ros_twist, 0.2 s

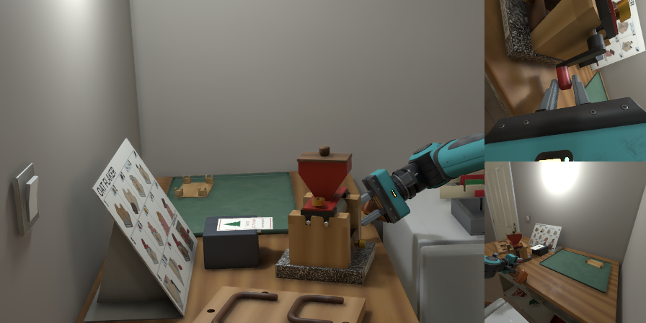R 417 -268 54, 85 33 -42, 48 -14 86, 26. Base. Camera 557 1390 616, 5 -97 -25, -100 -4 -5

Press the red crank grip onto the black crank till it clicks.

twist: {linear: {x: 0.000, y: 0.000, z: 0.000}, angular: {x: 0.00, y: 0.00, z: 0.00}}
gripper: {position: 0.026}
cmd_vel: {linear: {x: 0.000, y: 0.000}, angular: {z: 0.00}}
